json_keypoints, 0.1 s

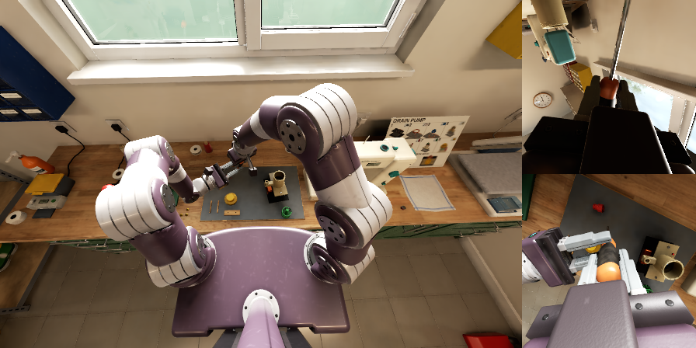R 421 78 307, 26 20 -94, 57 -82 -1, 31. L 433 93 259, 60 -80 -7, 77 54 34, 27. Base. Camera 10 0 889, 52 -1 -86, -2 -100 0
{"right": {"points": [389.1, 54.3, 420.0, 406.3, 98.8, 307.0, 435.2, 57.0, 306.4]}, "left": {"points": [361.0, 188.6, 267.9, 451.0, 105.7, 267.1, 414.8, 80.0, 250.8]}, "base": [0.0, 0.0, 0.000]}

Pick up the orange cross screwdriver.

{"right": {"points": [389.3, 54.0, 420.2, 415.2, 86.1, 307.0, 426.8, 69.3, 306.8]}, "left": {"points": [360.8, 188.6, 267.9, 440.3, 98.3, 262.5, 425.0, 87.5, 255.6]}}
